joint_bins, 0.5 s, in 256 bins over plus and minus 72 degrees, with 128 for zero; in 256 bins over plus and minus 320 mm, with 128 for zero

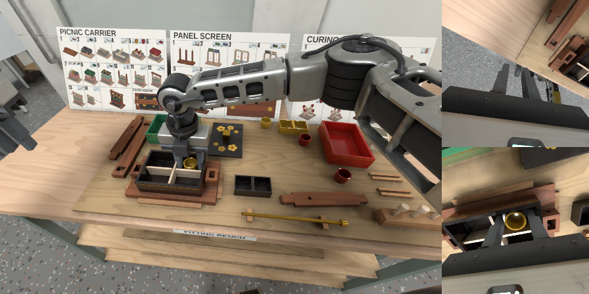R joints 91 10 -103 84 -88 78 -90, 443 12 59, 0 0 -100, -27 -96 0, 44. L joints 103 64 -93 99 -82 98 -144, 439 330 194, -1 0 -100, 0 -100 0, 24. Torso joints 376. Base. Head -10 46. Camera 119 -14 450, 68 -12 -72, -17 -98 0

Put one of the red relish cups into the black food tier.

138 142 134 143 134 136 128 103 128 128 128 128 128 128 128 56 128 128 128 128 128 128
